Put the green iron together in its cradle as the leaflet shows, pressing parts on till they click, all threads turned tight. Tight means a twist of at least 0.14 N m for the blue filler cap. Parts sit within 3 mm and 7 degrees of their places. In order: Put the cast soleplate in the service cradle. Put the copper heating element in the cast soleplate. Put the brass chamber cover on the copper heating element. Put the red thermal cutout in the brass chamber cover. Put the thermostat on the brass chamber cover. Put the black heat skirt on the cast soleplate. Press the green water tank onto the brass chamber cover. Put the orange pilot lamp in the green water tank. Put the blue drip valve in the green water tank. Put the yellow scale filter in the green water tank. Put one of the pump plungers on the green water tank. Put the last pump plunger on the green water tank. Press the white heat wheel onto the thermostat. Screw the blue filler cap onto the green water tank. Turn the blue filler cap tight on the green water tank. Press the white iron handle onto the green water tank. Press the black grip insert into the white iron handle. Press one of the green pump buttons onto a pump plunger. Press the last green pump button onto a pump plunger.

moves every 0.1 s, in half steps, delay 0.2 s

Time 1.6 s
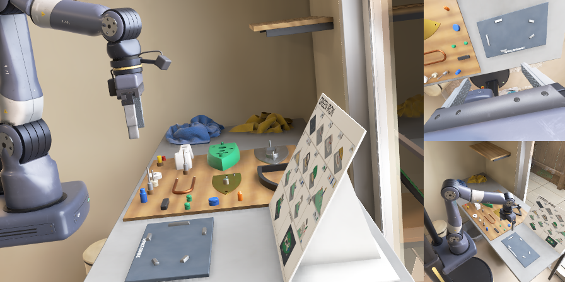C513 R449555546500600499502499400110e380469587

hold
B501505499
B504516496
B508531493
B511544490
B513552488
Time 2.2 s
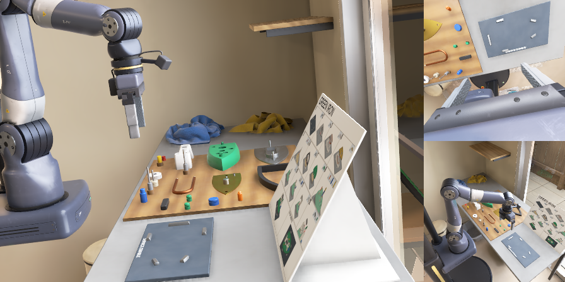C513 R449555550500600499501499400110e381469590

B513553487
R500500500 B512547489
B510539491
B507526494
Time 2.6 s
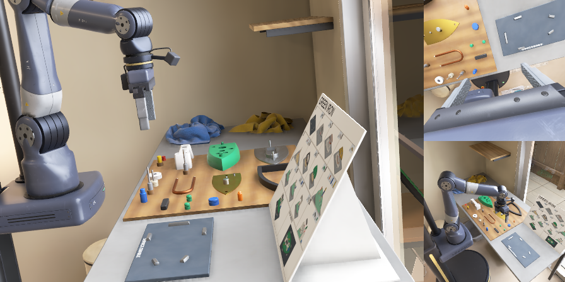C513 R453555569500600499497499400110e386469610

B503511497
hold
hold
hold
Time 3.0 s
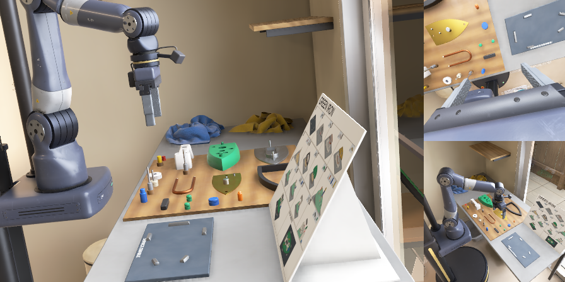C513 R455555577500600499496499400110e389469622

hold
hold
hold
R504498507500504500500
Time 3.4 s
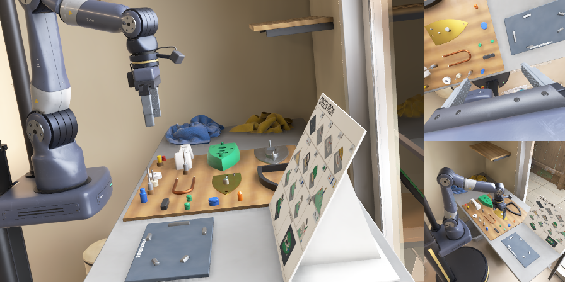C513 R455555577500600499496499400110e389469621

R514496518500508500460
R531496540500516500460
R546500561500526500460
R557500576500534500460
R561500581500536500466
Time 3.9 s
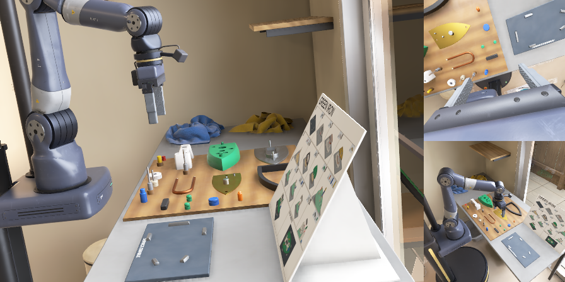C513 R458554581500600499489499401097e390469622

R561500581502536499500
R562500582502536499500
R562500582502536499500
R562500582502536499500
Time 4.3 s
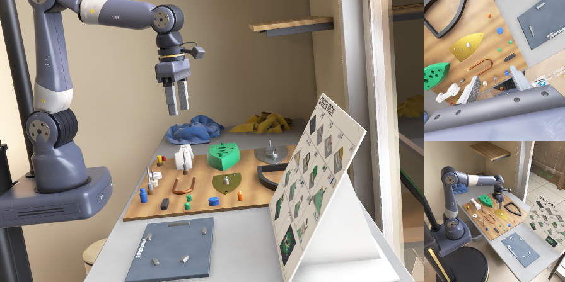C513 R472555598499600499463499407061e396470623

R561500581500536500500
R561502581500536500500
R561510581502536499500
R560522579502536499500
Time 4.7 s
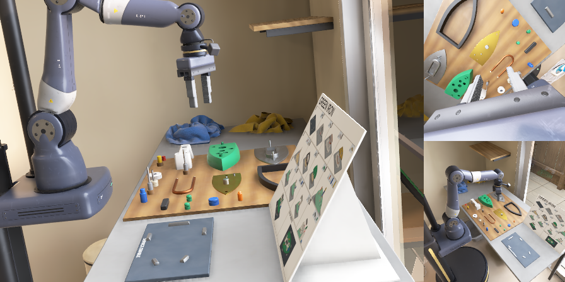C513 R485555617499600499440499420054e406472626

R556542575502536499500
R553556569502532499500
R552560567499530498500
R549562567499530498500
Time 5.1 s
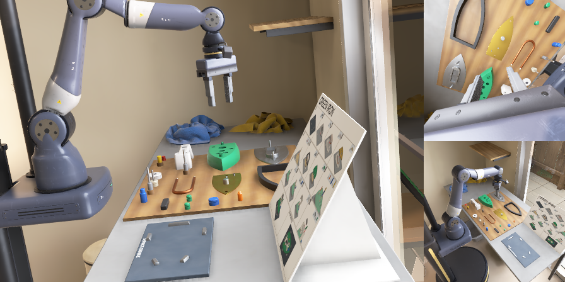C513 R499560634499600499420499440054e419478631

R549562567502530499500
R551562566502530499500
R551562566502532499500
R549560567500530500500
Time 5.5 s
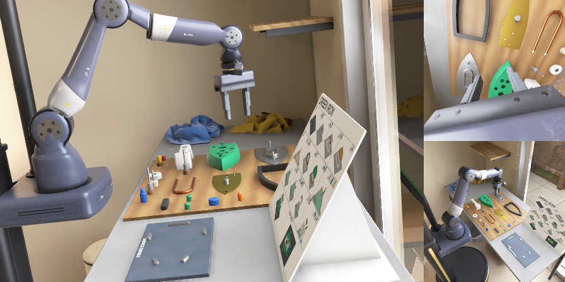C513 R511574650499600499408499460054e433487638

R549560567499530498500
R549562567501530497500
R548564565502530499500
R545560560502528499500
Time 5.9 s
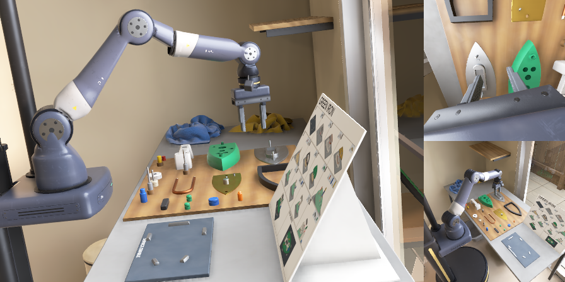C513 R522588665499600499402499483054e446501646

R531544540501518497500
R516526521499510498500
R506510508
hold
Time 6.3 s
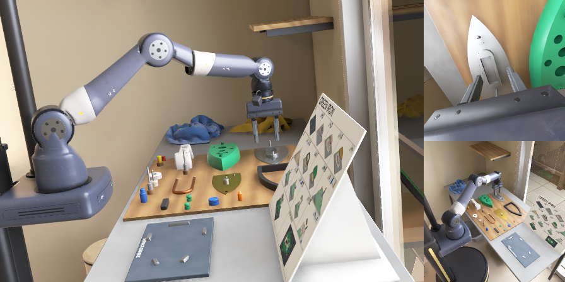C513 R532601678499600499400499502054e455517654

R498498496502500499500
hold
hold
hold
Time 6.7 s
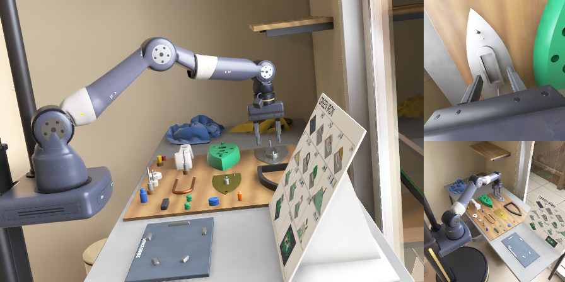C513 R533603679500600499400500504054e456519654

hold
R497496499
R496494497
hold
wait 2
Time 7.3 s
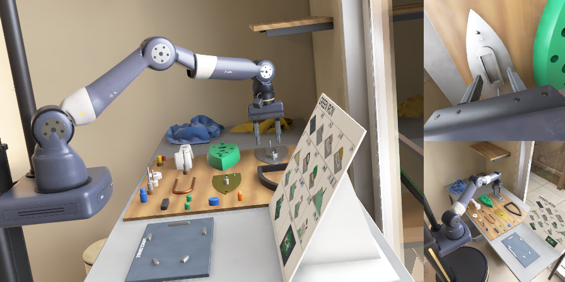C513 R533602679500600500400500504054e456519654

R503494496
R506490494
R506492494
R504498495
R504500498
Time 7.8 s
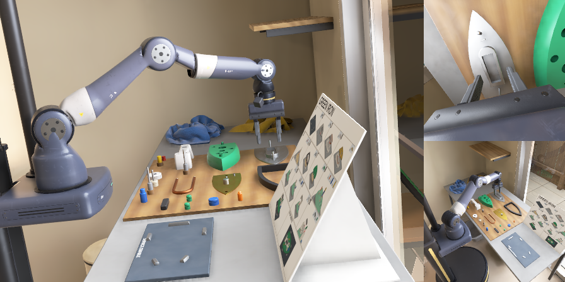C513 R533601678500600500400500504054e456519654

hold
hold
hold
R497508499501502497500
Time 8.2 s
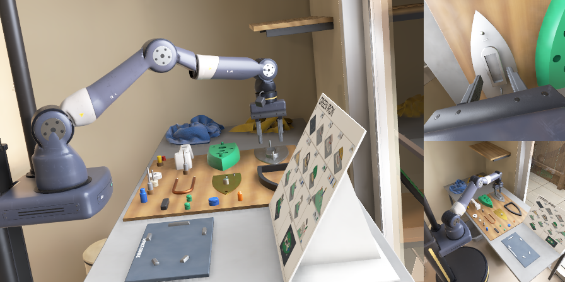C513 R534601678500600500400500504054e457521654

R497518499
R496526497
R499530498
R499526498
R499518498
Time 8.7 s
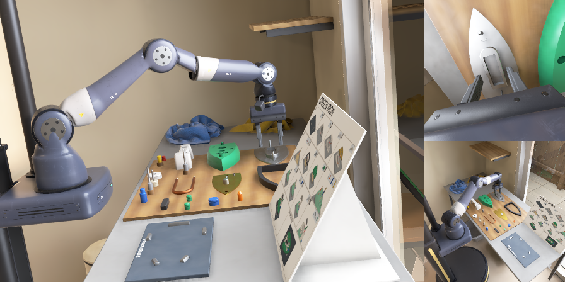C513 R534605678501600500400501505054e457521654

R498510496
R496506497
R497502499
hold
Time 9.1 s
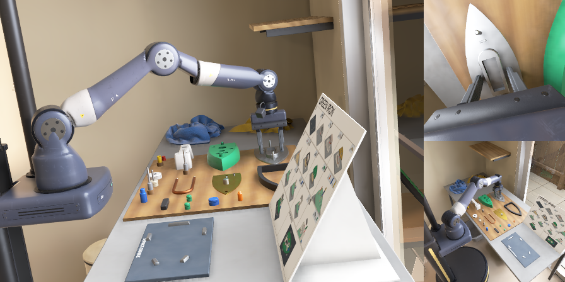C513 R535610678501600500400501505054e458523654

hold
R499496498500500500474
hold
hold
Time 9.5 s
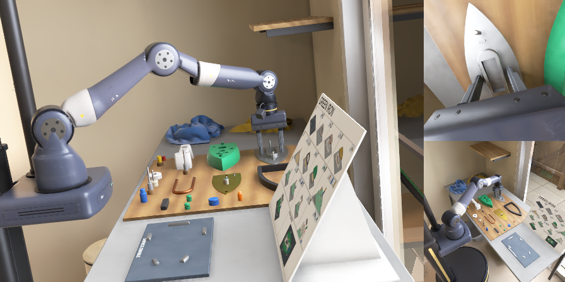C513 R534610678501600500400501505054e458523654

hold
hold
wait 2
R496484497
R495466491
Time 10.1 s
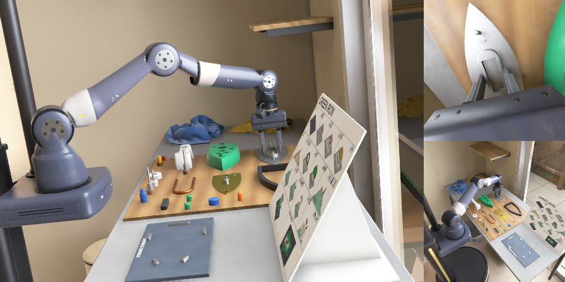C513 R534610678501600500400501505039e458524654

R489440474
R477426453
R464442429
R456470410
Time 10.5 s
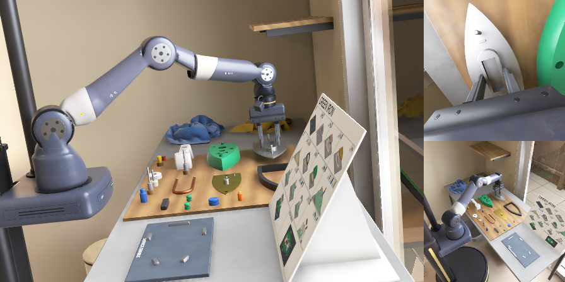C513 R533602674501600500400501505039e456519653

R454488402
R454494405
R454496405
R454496405
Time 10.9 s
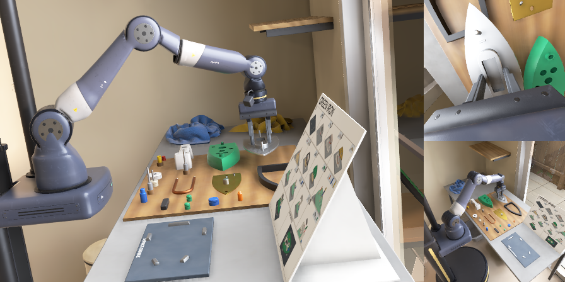C513 R525596658501600500400501505039e449503643

R455496406
R455496404
R454496402
R455496406
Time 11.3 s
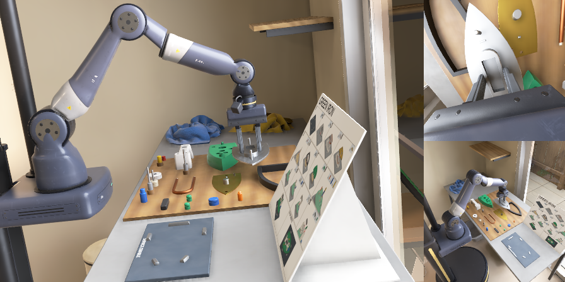C513 R515596637501600500400501505039e442495633

R454498405
R455496406
R454496405
R454496405
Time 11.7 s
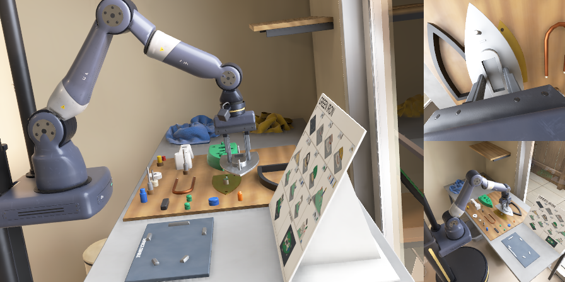C513 R504597613501600500400501505039e436489623

R454496405
R455496406
R454498405
R455498406
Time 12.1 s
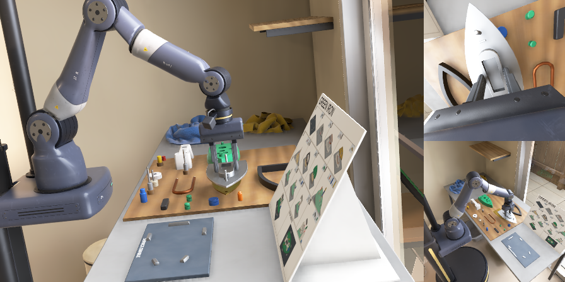C513 R494596592500600500400500505039e431487613

R455496406
R455496408
R455496406
R454496405
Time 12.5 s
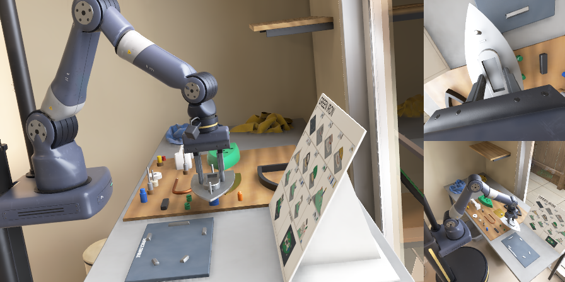C513 R484596571500600500400500505039e426486604

R456496405
R455498404
R454502405
R455510408
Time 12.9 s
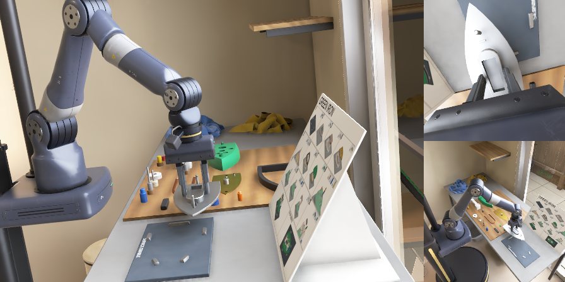C513 R475596550500600500400500505039e422488594

R458528413
R464544424
R474540448
R485528472
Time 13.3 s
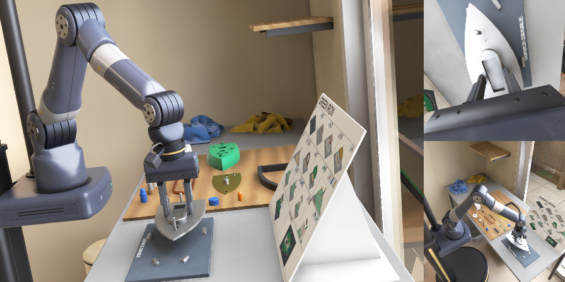C513 R465601530500600501400500505039e420493583

R495510491
R497500499
hold
hold
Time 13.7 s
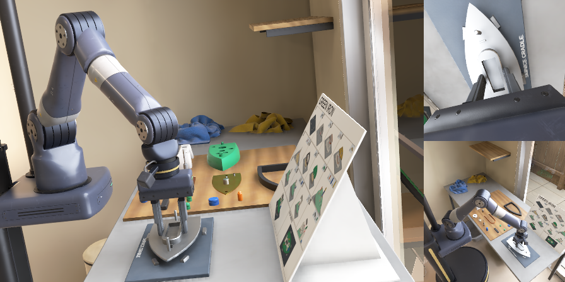C513 R463607524500600500400500505039e420498576

hold
hold
R500496504
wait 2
R499498503
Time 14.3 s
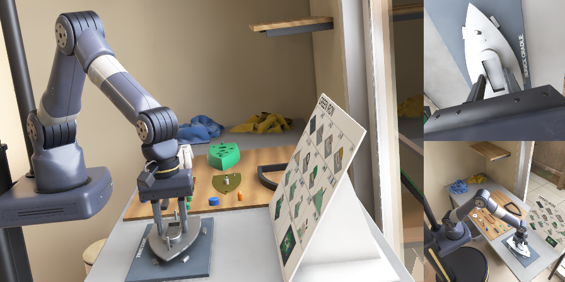C513 R463607524500600500400500505039e420498577

hold
hold
R498498501499498498500
R498502501
R498504501
